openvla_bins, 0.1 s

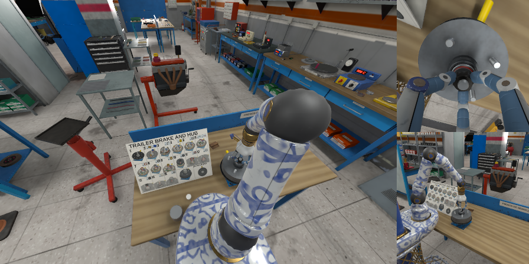R 234 152 736, 0 70 72, 99 -11 11, 24, tips 0 -20 147, 18 11 146, -16 10 146. Base. Head -15 46. Camera 1615, 0 -70 -72

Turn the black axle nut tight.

128 128 128 128 157 156 16 128 128 128 128 128 128 128 128 128 128 128 128 128 128
